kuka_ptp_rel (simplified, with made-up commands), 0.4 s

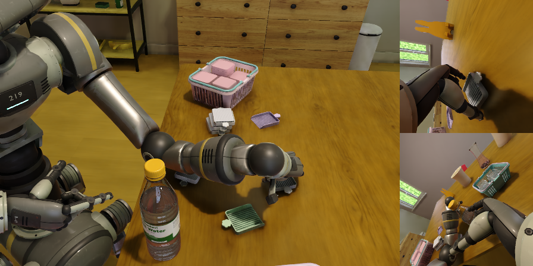R joints 50 35 -11 135 -101 68 -90, 520 -45 240, -22 96 -15, 94 17 -30, 61, tips 13 -11 103, 13 89 104, 5 37 62, -9 34 56, -18 32 50. L joints 66 5 5 71 133 99 -162, 702 385 18, -41 34 -84, -64 -77 0, 55, tips 13 6 104, 13 -85 105, 5 -37 62, -8 -34 56, -18 -33 50. Torso joints 177. Camera 899 -215 626, -49 62 -61, 79 62 0

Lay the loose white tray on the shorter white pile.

R: PTP_REL {A1 0.00, A2 0.00, A3 -0.01, A4 -0.05, A5 0.01, A6 -0.01, A7 -0.04}
R: GRIP(60.7)
L: PTP_REL {A1 -0.40, A2 -0.12, A3 0.11, A4 -0.72, A5 0.02, A6 -0.79, A7 0.80}
L: GRIP(54.1)
L: SET_thumb({thumb_x -0.1, thumb_y -1.5, thumb_z 0.5})
L: SET_index({index_x 0.0, index_y 2.1, index_z 0.5})
